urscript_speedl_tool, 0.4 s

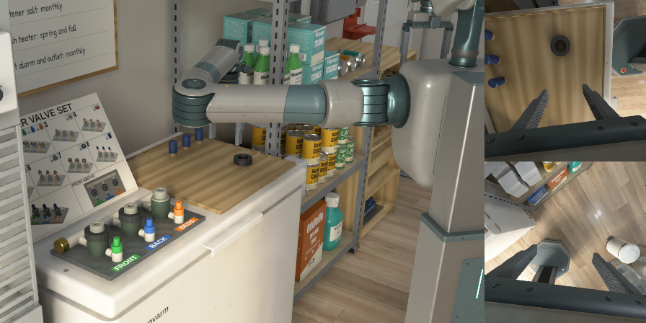R 600 529 2076, 0 100 0, 97 0 23, 128. L -24 712 1832, -1 100 -1, 87 0 -50, 80. Base. Camera 1691, 1 40 92, 100 -4 0

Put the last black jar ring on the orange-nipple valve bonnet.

speedl(in_tool([0.001, 0.000, 0.000, 0.00, 0.00, 0.00]), a=5) # right
rq_move(0) # right
speedl(in_tool([0.199, 0.012, 0.036, 0.01, 0.01, -0.67]), a=5) # left
rq_move(97) # left
set_base([0.000, 0.000, 0.000])
